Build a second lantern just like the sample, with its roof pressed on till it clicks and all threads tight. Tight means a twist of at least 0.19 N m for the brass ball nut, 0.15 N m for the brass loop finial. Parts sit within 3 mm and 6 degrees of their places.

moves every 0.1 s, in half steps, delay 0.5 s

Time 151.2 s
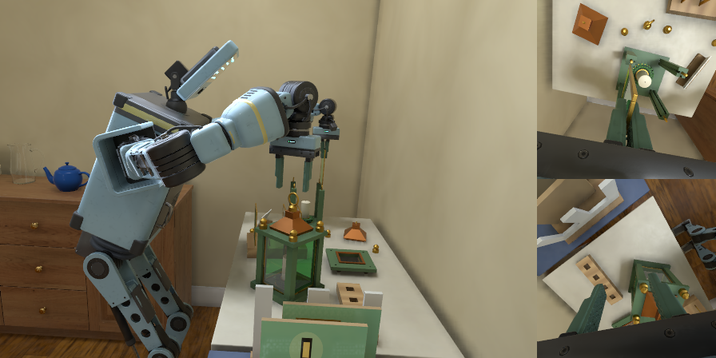C514 R518563481501600500408501539056e456542450 L563579673499600500400499502004e489540684

L500508500
L500510502
L500510502
L500510500
L500508500
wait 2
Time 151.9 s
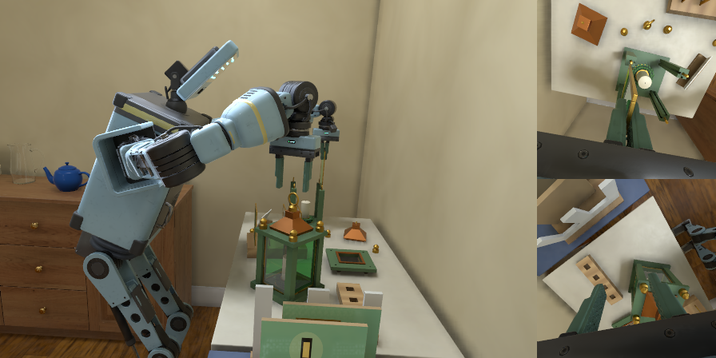C514 R518563481501600500408501539056e456542450 L563580673499600500400499502004e489541685

hold
L500510498
L500528498
L498552500
L498570502
L500578502498500500500e499530512
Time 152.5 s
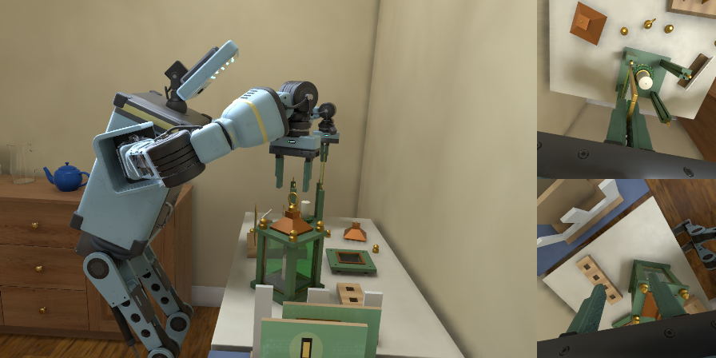C514 R518563481501600500408501539056e456542450 L563582673499600500400499502004e489542685

L500580500
L498580498
L498580498
L500570500
L500562500
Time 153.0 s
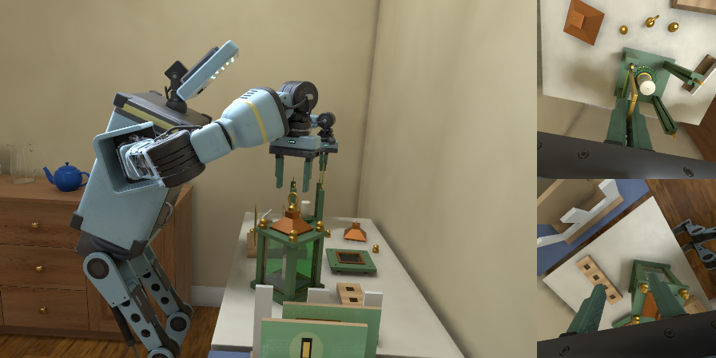C514 R518563481501600500408501539056e456542450 L563595673499600500400499502004e488547688

L500546500
L500530498
L500518498
L500514500
hold
